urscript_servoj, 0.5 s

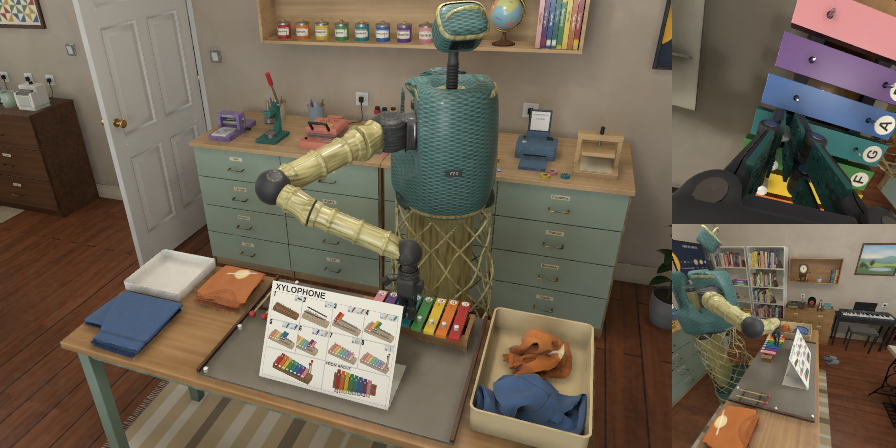R joints 83 51 69 124 71 71 6, 535 -177 104, 0 0 -100, -94 33 0, 9. Torso joints 784. Base. Camera 2045 -275 1266, -87 -7 -48, -6 100 -5
servoj([1.4469, 0.8938, 1.1960, 2.1620, 1.2470, 1.2349, 0.1027])
rq_move(235)
set_torso([0.784])
set_base([0.000, 0.000, 0.0000])

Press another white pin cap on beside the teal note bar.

servoj([1.4472, 0.8952, 1.1963, 2.1638, 1.2460, 1.2341, 0.1035])
rq_move(212)
set_base([0.000, 0.000, 0.0001])
